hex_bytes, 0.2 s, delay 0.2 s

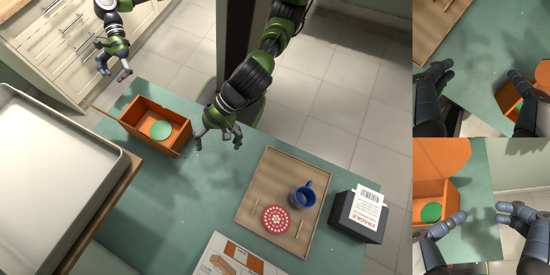R -375 602 505, -36 70 -61, -86 0 50, 45, tips 0 -32 129, 12 31 131, -12 30 130. L 6 602 239, -3 95 -32, -99 -8 -13, 97, tips 0 57 145, 12 -56 147, -12 -57 147. Base. Camera 753, -5 91 40, 100 5 0

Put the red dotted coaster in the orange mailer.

800800800800800800A3E800800800800800800800800800A1072B8D28187DB5DB39D800800800800800800800800800800800800
